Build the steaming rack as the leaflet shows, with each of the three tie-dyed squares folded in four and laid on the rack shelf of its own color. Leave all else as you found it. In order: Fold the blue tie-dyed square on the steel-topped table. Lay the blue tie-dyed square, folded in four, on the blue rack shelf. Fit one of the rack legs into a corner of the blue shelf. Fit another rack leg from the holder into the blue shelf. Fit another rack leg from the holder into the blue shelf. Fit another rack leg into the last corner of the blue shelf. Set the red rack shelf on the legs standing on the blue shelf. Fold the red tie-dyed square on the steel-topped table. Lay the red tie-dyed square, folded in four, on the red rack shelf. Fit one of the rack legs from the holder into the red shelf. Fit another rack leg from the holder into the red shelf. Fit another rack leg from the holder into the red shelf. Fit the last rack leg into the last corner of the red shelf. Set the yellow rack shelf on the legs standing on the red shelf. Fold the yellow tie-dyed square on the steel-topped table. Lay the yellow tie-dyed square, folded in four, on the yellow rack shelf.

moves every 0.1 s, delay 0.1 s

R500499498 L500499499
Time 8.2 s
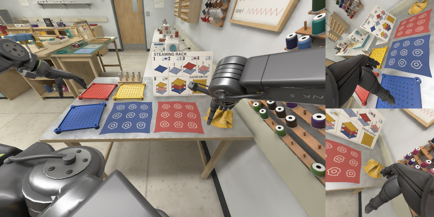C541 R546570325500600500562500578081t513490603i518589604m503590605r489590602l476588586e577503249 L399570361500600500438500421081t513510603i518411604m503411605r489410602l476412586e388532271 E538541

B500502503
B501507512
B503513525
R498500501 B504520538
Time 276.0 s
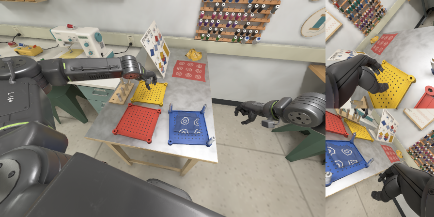C552 R582602318500600500471500596017t512518604i512560605m506536562r492534555l482533550e626544231 L483603373505600507453509412032t513483604i520438606m505439605r491466555l482467550e403548314 E520552

L452500534501485501500e494498494
L452500534500485500500
L452500534500485500500
L453500533500485500500
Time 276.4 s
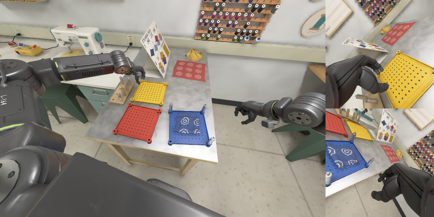C552 R582602318500600500471500596017t512518604i512560605m506536562r492534555l482533550e626544231 L466603385503600508469509405032t513483604i520438606m505439605r491466555l482467550e400548311 E520552

L453500533501485501500
L454501532501485501500
L455501532501486501500
L455503532501486500500
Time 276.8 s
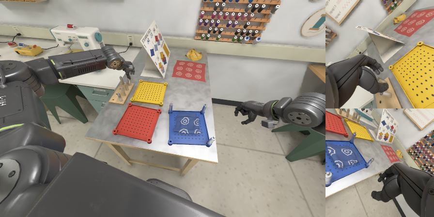C552 R582602317500600500471500596017t512518604i512560605m506536562r492534555l482533550e626544231 L450604396502600508486508401032t513483604i520438606m505439605r491466555l482467550e400549311 E520552

L454509533501487500500e512503511
L454517533501489500500e515505513
L461526528501490501500
L472534520501492501500
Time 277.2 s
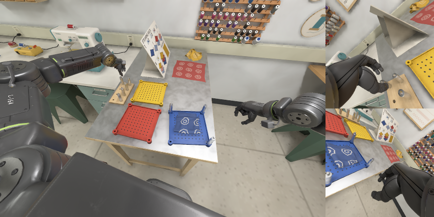C552 R582602318500600500471500596017t512518604i512560605m506536562r492534555l482533550e626544231 L434607408501600508501508400032t513483604i520438606m505439605r491466555l482467550e403550313 E520552

L485539511
L493541504
L499536500
L501528499
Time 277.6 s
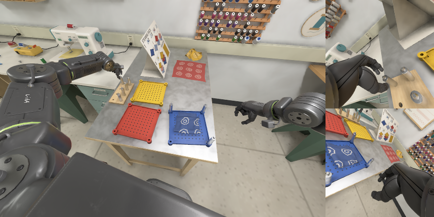C552 R582602317500600500471500596017t512518604i512560605m506536562r492534555l482533550e626544231 L427621413500600509508509401032t513483604i520438606m505439605r491466555l482467550e409556317 E520552

L501516499
hold
hold
L501500498
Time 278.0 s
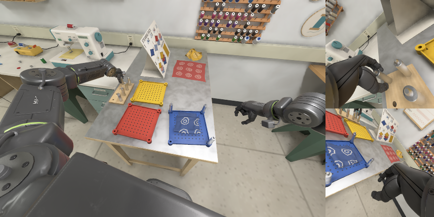C552 R582602317500600500471500596017t512518604i512560605m506536562r492534555l482533550e626544231 L427626414499600509508509401032t513483604i520438606m505439605r491466555l482467550e410558318 E520552

hold
hold
Lt500495500i500506500m500505500
hold
Li500506500m500505500
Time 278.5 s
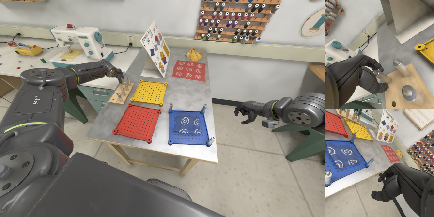C552 R582602317500600500471500596017t512518604i512560605m506536562r492534555l482533550e626544231 L427627414499600509508509401030t513482604i520439606m505439605r491466555l482467550e410559318 E520552

Lt500496500i500506500m500506500
Lt500496500i500506500m500506500
Li500506500m500506500
Lt500496500i500507500m500506500
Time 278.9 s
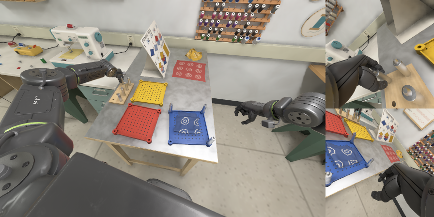C552 R582602317500600500471500596017t512518604i512560605m506536562r492534555l482533550e626544231 L427627414499600509508509401017t513476604i520447606m505447606r491466555l482467550e410559318 E520552

Lt499500500i499502500m500506500
Lt500499500i499503499m500502500
Lt500494498i499504498m500502498
Lt501489497i499505498m500502498r500500498l501500498
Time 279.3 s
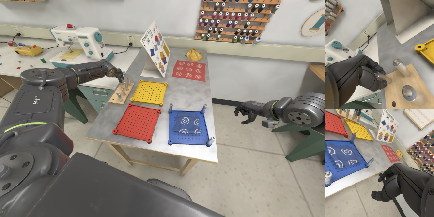C552 R582602317500600500471500596017t512518604i512560605m506536562r492534555l482533550e626544231 L427627414499600509508509401013t513477605i520451606m506452606r491466555l482467550e410559318 E520552

Lt501491498
Lr500500497
Ll500500498
Lr500500498
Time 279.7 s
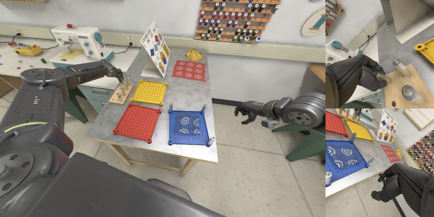C552 R582602317500600500471500596017t512518604i512560605m506536562r492534555l482533550e626544231 L427627414499600509508509401012t513475605i520451606m506451605r492466553l482467548e410559318 E520552

Lr500500498l500500498
Lr500500498
Lt501492498l500499498
Lr500499498
Lt501491498
Lm499503499l500499499
Lr500499499
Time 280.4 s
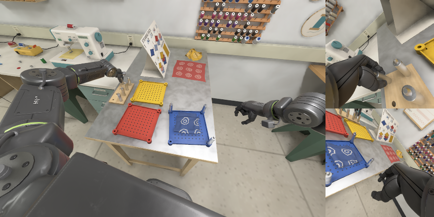C552 R582602317500600500471500596017t512518604i512560605m506536562r492534555l482533550e626544231 L427627414499600509508509401011t513475605i520451606m506451605r492466549l482466544e410559318 E520552

Lm499504498
hold
Lt501491497i499506498m500504498r500499499
hold
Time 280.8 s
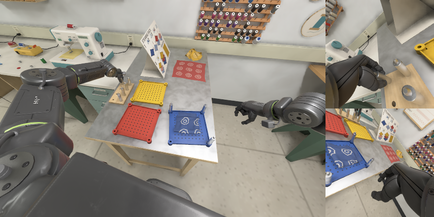C552 R582602317500600500471500596017t512518604i512560605m506536562r492534555l482533550e626544231 L427627414499600509508509401011t513475605i520451606m505452605r492465548l482465544e410559318 E520552

Ll500500499
hold
L501498498
hold
hold
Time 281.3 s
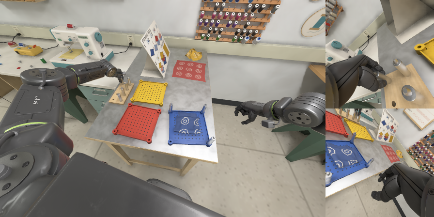C552 R582602317500600500471500596017t512518604i512560605m506536562r492534555l482533550e626544231 L427627413499600509508509401011t513475604i520451606m505452605r492464548l481465543e410559318 E520552

hold
L500492498
L500484498
L500470498
